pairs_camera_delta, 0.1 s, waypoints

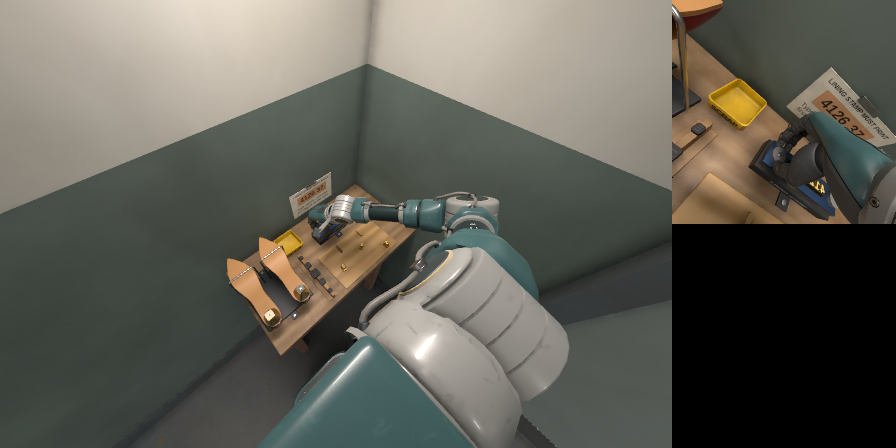R -63 21 857, 0 57 82, -75 -54 37, 16, tips 13 30 124, 23 62 125, 6 61 125, -10 42 56, -22 42 51. Base. Head -42 55. Camera 1579, 0 -57 -82

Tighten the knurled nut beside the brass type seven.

position x=-1 y=+1 z=+0 rotation rx=-0.1 ry=+1.6 rz=+2.4 grip=-15 thumb thumb_x=+14 thumb_y=+27 thumb_z=-11 index index_x=-2 index_y=-15 index_z=-5 middle middle_x=-1 middle_y=-13 middle_z=-6 ring ring_x=-1 ring_y=+0 ring_z=+0 little little_x=+1 little_y=-1 little_z=+1 | base forward=+0 left=+0 turn_left=+0.0
